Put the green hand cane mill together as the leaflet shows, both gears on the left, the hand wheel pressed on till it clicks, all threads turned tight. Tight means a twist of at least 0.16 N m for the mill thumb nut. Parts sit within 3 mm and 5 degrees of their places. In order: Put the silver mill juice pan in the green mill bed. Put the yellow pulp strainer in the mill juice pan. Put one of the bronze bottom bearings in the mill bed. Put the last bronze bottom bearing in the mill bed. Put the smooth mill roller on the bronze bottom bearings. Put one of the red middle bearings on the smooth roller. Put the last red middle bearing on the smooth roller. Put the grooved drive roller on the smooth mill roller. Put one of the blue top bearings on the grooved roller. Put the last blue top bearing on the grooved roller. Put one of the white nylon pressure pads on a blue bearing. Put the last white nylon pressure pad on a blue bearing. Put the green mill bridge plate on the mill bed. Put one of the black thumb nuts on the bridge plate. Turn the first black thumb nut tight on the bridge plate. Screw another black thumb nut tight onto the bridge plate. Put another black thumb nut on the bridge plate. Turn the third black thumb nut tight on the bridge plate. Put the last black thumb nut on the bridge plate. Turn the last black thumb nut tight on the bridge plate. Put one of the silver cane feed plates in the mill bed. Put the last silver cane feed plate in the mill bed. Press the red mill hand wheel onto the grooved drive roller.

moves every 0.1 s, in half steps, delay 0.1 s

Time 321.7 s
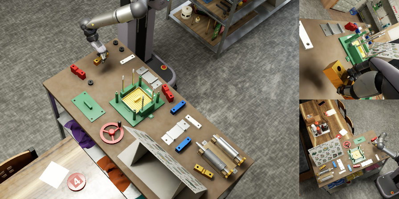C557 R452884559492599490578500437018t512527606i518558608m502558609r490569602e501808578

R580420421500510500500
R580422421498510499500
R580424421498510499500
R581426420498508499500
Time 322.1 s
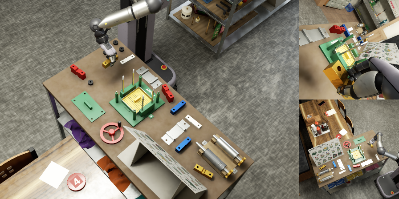C557 R466871545492599491574500433018t512527606i518558608m502558609r490569602e517804584

R581426420500508500500
R584428419500510500500
R583436421500510500500
R571462432498508499500
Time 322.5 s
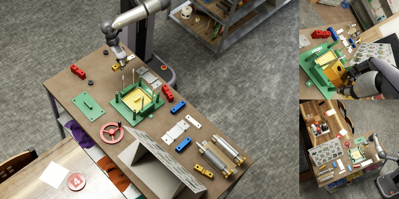C557 R480859530491599492570501429018t512527606i518558608m502558609r490569602e526804589

R555488447
R533502470
R515502489497502500500
hold
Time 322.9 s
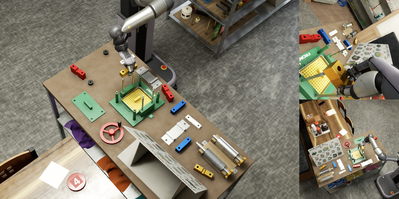C557 R488858523491599492569500427018t512527606i518558608m502558609r490569602e529806589

hold
hold
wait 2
R499494504
R498494506
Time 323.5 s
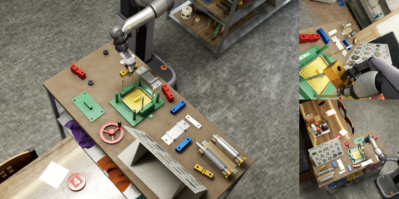C557 R488858523491599491568500427018t512527606i518558608m502558609r490569602e529806589

hold
hold
hold
R500496503501498498500
R499498504501496496500
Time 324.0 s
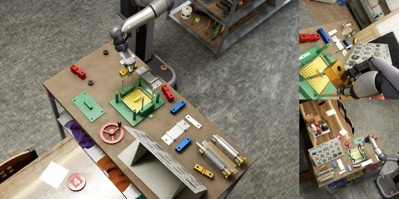C557 R487858523492599492569500427018t512527606i518558608m502558609r490569602e529806589

R499502504501496496500
R502504504
R502508504
R502512504
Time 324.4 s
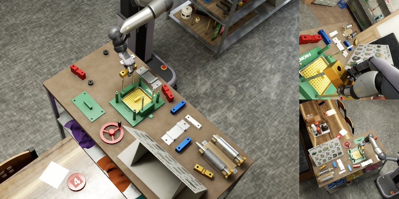C557 R487860523493599492570499428018t512527606i518558608m502558609r490569602e528806588

hold
hold
hold
hold
R502506504
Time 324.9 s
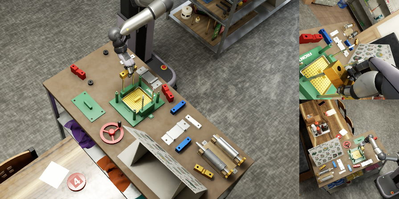C557 R487861523493599492570499428018t512527606i518558608m502558609r490569602e528806588

R502516504
R500524503
R500528503
R500538503
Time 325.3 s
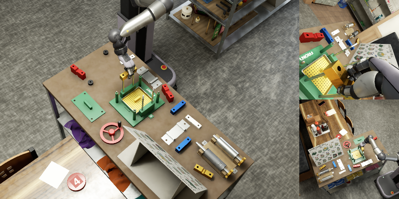C557 R487867523493599492570499428018t512527606i518558608m502558609r490569602e528808587

R500552506
R502572504
R500586503
R500594503
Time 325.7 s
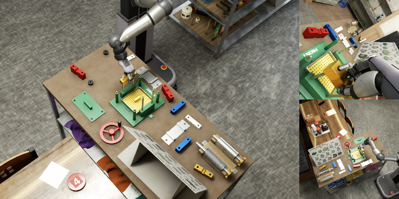C557 R487881523493599492570499428018t512527606i518558608m502558609r490569602e528812584

R499590504
R500574506
R500552506
R502526504
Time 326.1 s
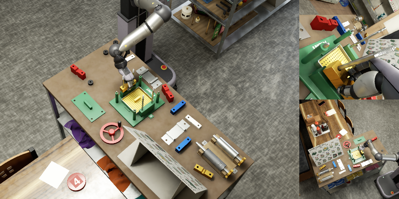C557 R487894523493599492570499428018t512527606i518558608m502558609r490569602e527818580

R500508503
R500498503498500499500
hold
hold
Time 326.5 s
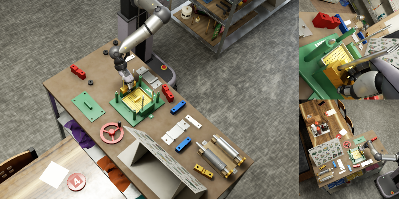C557 R487895523494599492570498428018t512527606i518558608m502558609r490569602e526819580

Rt501492500i500506500m500505500
Rt503479499i500511500m500511500
Rt506481498i499508499m501508498
R500500503t503482497i500507499m501508498
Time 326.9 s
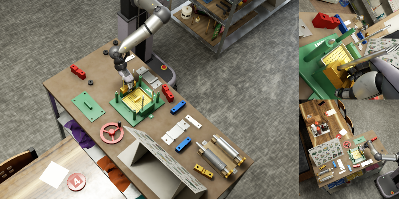C557 R487894523494599492570498428044t516510605i518566608m503566608r490569602e526819580

R500500503t498492498i500504499m500503498
Rt496499500i500501499m500501499
Rt497503501m500499499
Ri500499499
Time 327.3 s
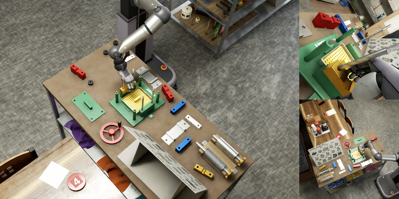C557 R487895523494599492570498428048t513507605i518568606m503568606r490569602e526819580

hold
Ri500500499m500500499
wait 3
R502498501
hold
hold
R502460501
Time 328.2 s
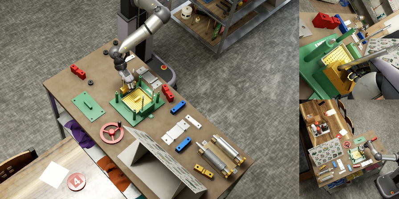C557 R487895523494599492570498428047t513508605i518568605m503567605r490569602e526819580

R502420501t500509499i500495500m500498500
R502386501t500501500i500499500m500501500e511456528
R502374504t500500499i500502500
R502368501
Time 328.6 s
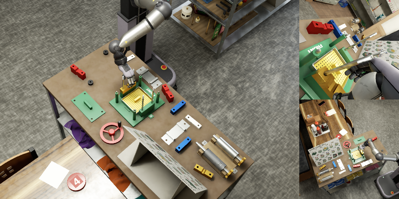C557 R487878523494599492570498428043t513511605i518566605m503568605r490569602e528812584

R503370500500504500500t500499500
R509388492502516501500
R518408481502530501500
R525428474499538502500
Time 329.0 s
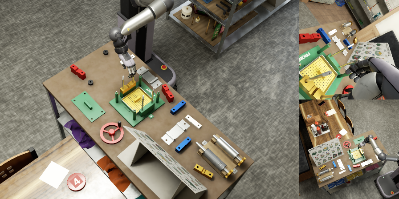C557 R489858522493599493563499423046t513510605i518569605m503568605r490569602e530806589

R526442472499536502500
R518464481499524502500
R511482491500512500500
hold
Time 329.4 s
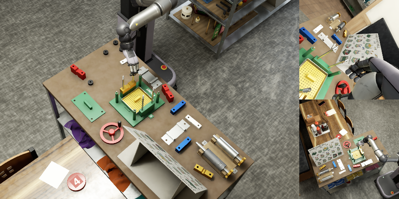C557 R492851518491599494550499413046t513510605i518569605m503568605r490569602e534806592

hold
hold
hold
B503501499
B509503498
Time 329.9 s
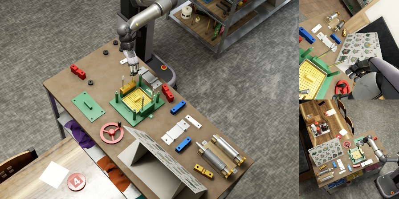C557 R492850518491599494549499413046t513510605i518569605m503568605r490569602e534806592

B516505496
B522507494
R506500500 B528509492
B534511490
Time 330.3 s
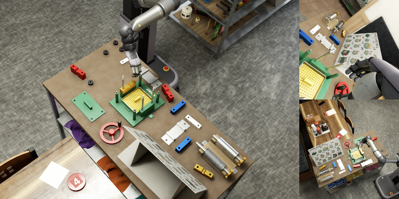C557 R497850514491599494548499412046t513510605i518569605m503568605r490569602e541806587

B540513489
B545515488
B549516487
B554517485
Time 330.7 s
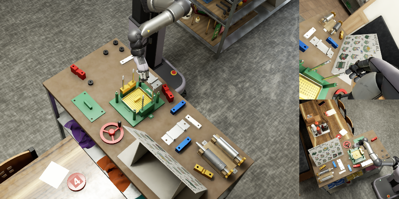C557 R509850504491599494544499410046t513510605i518569605m503568605r490569602e555806576

B558518484
B561519484
B563520483
B565521482
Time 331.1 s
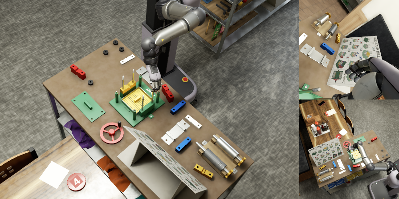C557 R523850492491599495541499409046t513510605i518569605m503568605r490569602e574806560

B567521481
B568521481
B568521482
B568522482
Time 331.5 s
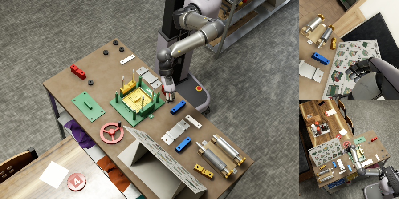C557 R539850476490599495535499406046t513510605i518569605m503568605r490569602e594806541

B567521482
B565521482
B563520483
B561519483
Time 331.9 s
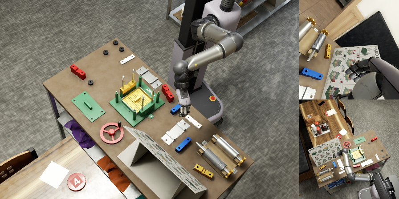C557 R555851460490599496530499405046t513510605i518569605m503568605r490569602e613806521

B557518484
B553517485
B549515487
B544514488
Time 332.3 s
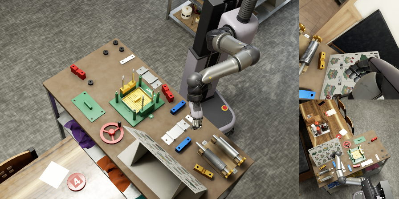C557 R567851445490599497525499403046t513510605i518569605m503568605r490569602e627806504

B538513490
B533511491
B527509492
B521507494
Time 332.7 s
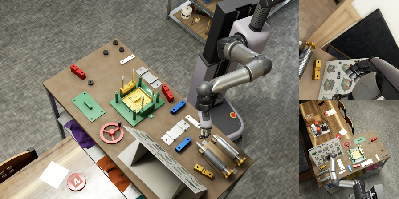C557 R574850435490599497522499403046t513510605i518569605m503568605r490569602e636806494

B515504496
B509502498
hold
hold
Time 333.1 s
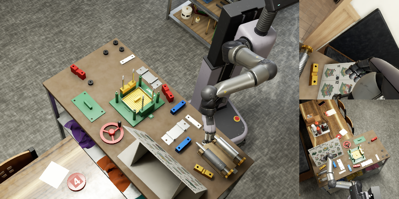C557 R577851431490599497521499402046t513510605i518569605m503568605r490569602e638806490

hold
hold
hold
R508528488500514500500
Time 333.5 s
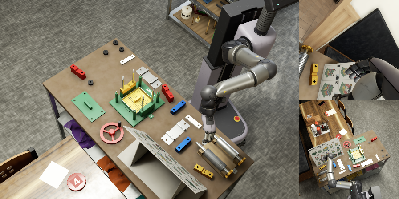C557 R576850432490599497521499402046t513510605i518569605m503568605r490569602e638806490

R509558477500528500500
R516584466500538500500
R518594460500544503500
R518598457500546503500
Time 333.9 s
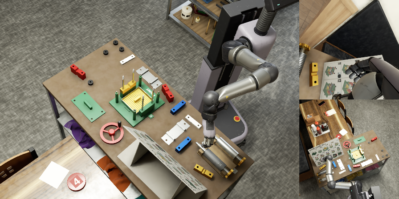C557 R579863426489599500501500400046t513510605i518569605m503568605r490569602e643814488

R518598457500546503500
R518598457499546502500
R518600460499546502500
R517600462499546502500
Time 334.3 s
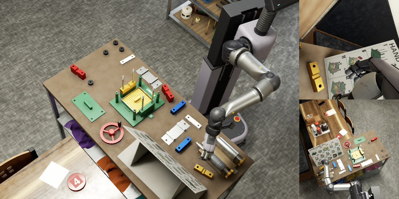C557 R581879419489599503476500403046t513510605i518569605m503568605r490569602e648827485

R517600465499544502500
R513596472499538502500
R508586481499530502500
R505556491500520500500
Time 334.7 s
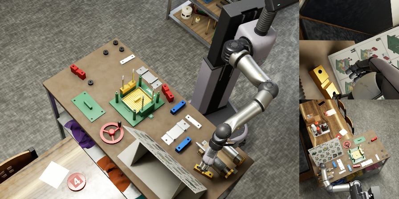C557 R584896413489599506452500412046t513510605i518569605m503568605r490569602e649839484

R503526500
hold
hold
hold
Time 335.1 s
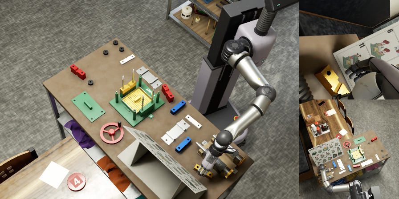C557 R584902413490599507447500415046t513510605i518569605m503568605r490569602e649842483

R500514500499498502500
R499530502
R499542502500498500500e493530496
R499540502
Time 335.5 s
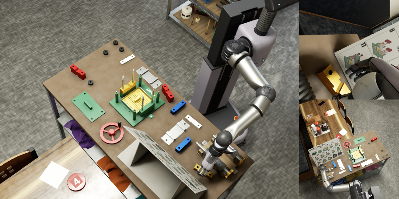C557 R584905412489599506448500415046t513510605i518569605m503568605r490569602e648844483

R500526503
hold
hold
hold
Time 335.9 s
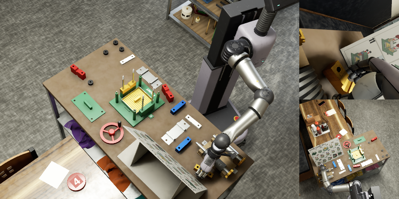C557 R584910412490599506448500415046t513510605i518569605m503568605r490569602e648847483

hold
Rt500507500i500493500m500494500
R502498501t500519500i501493502m500492502
Rt500520500i501493501m500492502
Ri500493501m500492501
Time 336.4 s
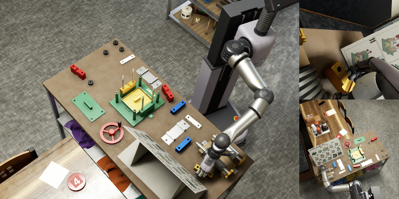C557 R584910412490599506448500415030t513521605i518563607m503563606r490569602e648847483

Rt500511499i500490500m500490500
Rt500515496i499490499m500489498
Rt501519494i499488498m500488498
Rt500519494i499487497m500488497
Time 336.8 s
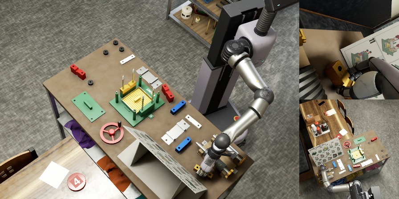C557 R584910412490599506448500415019t512526606i518558607m503557608r490569602e648847483

Rt500520494
Rt500521493
hold
Rt500522492
hold
R499494504
R498472506500496500500
R494444513500490500500
R483422535497478500500
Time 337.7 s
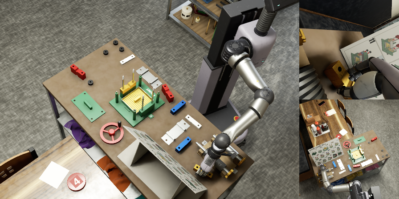C557 R583907413489599506450500413018t511526606i518557607m502558609r490569602e648844483

R470414563498466499500
R458420583498458499500e493438502
R453426589500456500500
R452432593500454500500
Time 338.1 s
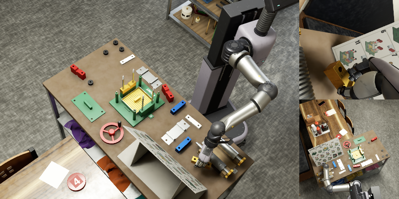C557 R578895423489599504467500406018t511526606i518557607m502558609r490569602e648833484

R451436595500454500500
R451438598500454500500
R450438596500456500500e441458489
R450438596500456500500
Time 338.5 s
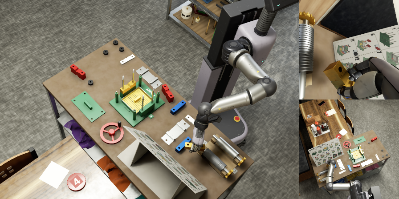C557 R569885439488599500494500400018t511526606i518557607m502558609r490569602e641824483

R450440596500454500500
R450440599500454500500
R450442599501454498500
R454444595501458498500
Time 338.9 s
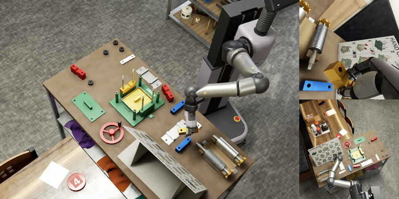C557 R560875456488599496522499402018t511526606i518557607m502558609r490569602e627816482

R458448583501462498500
R472464558502474501500
hold
hold
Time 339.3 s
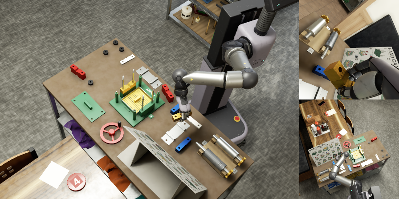C557 R553868468489599494542499409018t511526606i518557607m502558609r490569602e617812483

R503494503
hold
B499499500
B494493500
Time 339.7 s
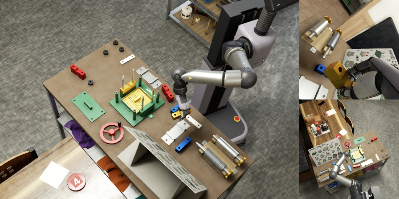C557 R553867469489599495542500409018t511526606i518557607m502558609r490569602e617812483

B485482499
B476471499
R489498507500500497500 B469463499
B468461498
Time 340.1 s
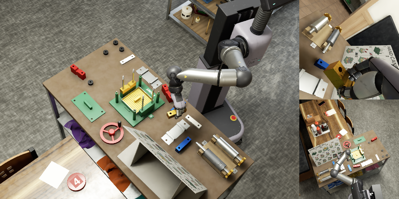C557 R538867473489599495542500409018t511526606i518557607m502558609r490569602e602812487

B471465498
B478474499
B488487500
hold
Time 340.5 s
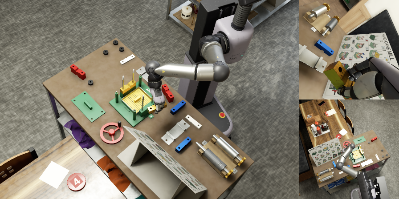C557 R522868477490599495542500409018t510526606i518557607m502558609r490569602e587812491

hold
hold
hold
hold
